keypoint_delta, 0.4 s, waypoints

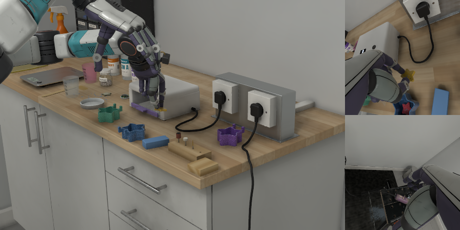R -95 285 1068, 0 100 0, 99 0 -12, 93, tips 15 -10 122, 21 103 119, 4 105 123, -13 105 119, -28 101 98. L -69 532 1532, -6 99 -15, -36 -16 -92, 0, tips 22 -54 115, 21 -85 122, 7 -36 87, -9 -32 81, -18 -32 72. Camera 627, -1 34 94, 100 3 0

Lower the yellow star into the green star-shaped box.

R499500499501500501501500500 L432502569494498491495500490t500497498i500501500m500500501r500500500l500500500
